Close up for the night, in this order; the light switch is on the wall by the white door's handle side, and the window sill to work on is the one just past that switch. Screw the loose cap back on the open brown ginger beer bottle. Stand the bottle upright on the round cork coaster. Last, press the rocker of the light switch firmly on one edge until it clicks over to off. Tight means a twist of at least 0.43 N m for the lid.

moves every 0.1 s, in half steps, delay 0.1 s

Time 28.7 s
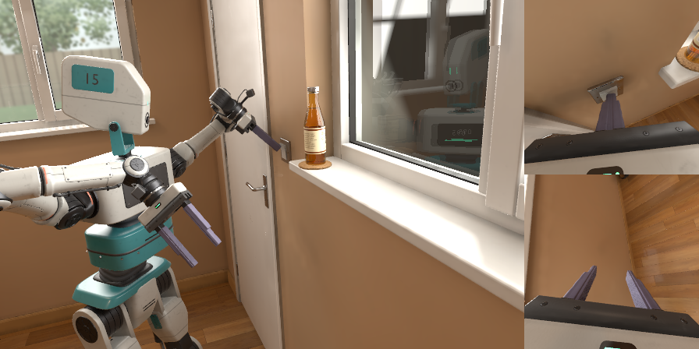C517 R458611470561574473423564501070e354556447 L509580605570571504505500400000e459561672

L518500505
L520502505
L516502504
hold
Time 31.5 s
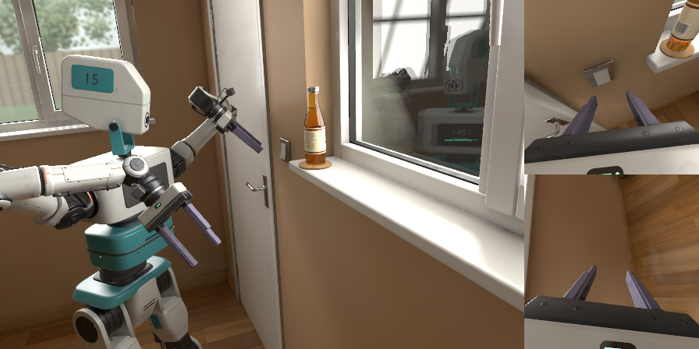C517 R458612470561574473423564501070e354555447 L492578600571571504506500400070e457553668

hold
hold
hold
hold
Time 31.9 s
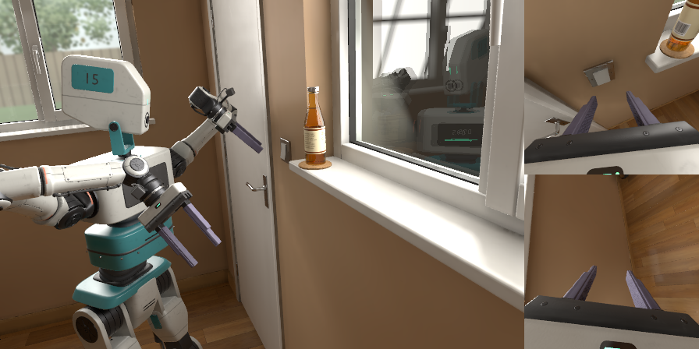C517 R458612470561574473423564501070e354555447 L492578600571571504506500400070e457553668

done
